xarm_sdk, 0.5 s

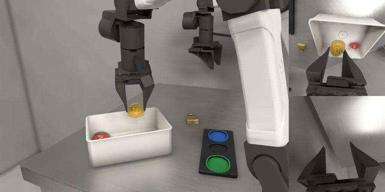R 396 -296 120, 0 -3 -100, -1 100 -3, 75. L 403 243 116, 17 -16 -97, 75 66 2, 41. Camera 40 694 338, 56 -76 -32, -81 -58 -5
right.set_servo_cartesian([396.4, -295.9, 120.3, -178.0, 0.2, -179.1])
right.set_gripper_position(850)
left.set_servo_cartesian([402.8, 243.1, 116.0, 178.8, 13.2, 131.0])
left.set_gripper_position(469)

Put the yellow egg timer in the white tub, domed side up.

left.set_servo_cartesian([408.8, 252.4, 108.1, 179.1, 12.7, 131.9])
left.set_gripper_position(435)
